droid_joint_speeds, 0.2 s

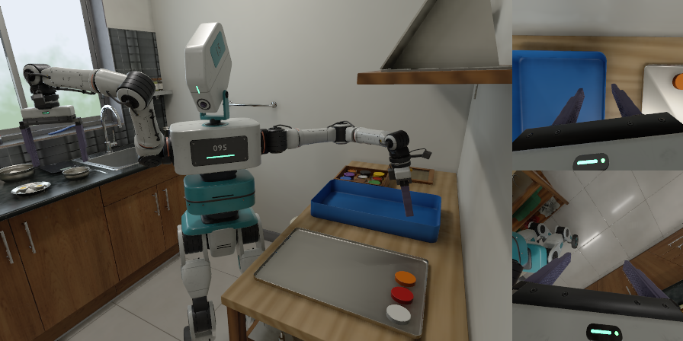R joints 136 -4 65 107 38 97 64, 138 -507 359, 0 0 -100, 0 -100 0, 128. L joints 97 98 -91 94 -101 86 -130, 363 643 111, 15 20 -97, 81 -59 1, 67. Torso joints 332. Base. Camera 1190 -136 614, -92 23 -32, 26 97 -3

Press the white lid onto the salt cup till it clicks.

[0.01, 0.00, 0.00, 0.00, 0.00, 0.00, -0.01, 0.00, -0.12, -0.40, 0.01, 0.09, 0.02, -0.13, 0.09, 0.48, 0.000, 0.000, 0.000, 0.00]
